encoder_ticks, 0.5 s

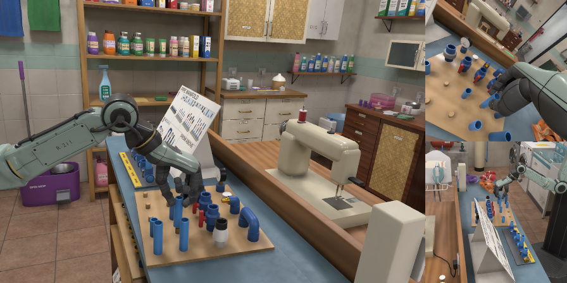R joints 48 1 117 3 -79 -4, 431 -352 106, 3 -3 -100, 71 -70 4, 10, tips 19 39 148, 31 67 150, 8 70 150, -13 48 75. Torso joints 754. Camera -170 -747 500, 84 44 -32, 48 -88 6
2600,2062,3378,2081,1150,2007,10,19,39,148,31,67,150,8,70,150,-13,48,75,754

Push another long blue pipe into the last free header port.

2463,2091,3456,2000,1046,2107,0,22,57,143,29,57,147,7,60,146,-13,50,70,754
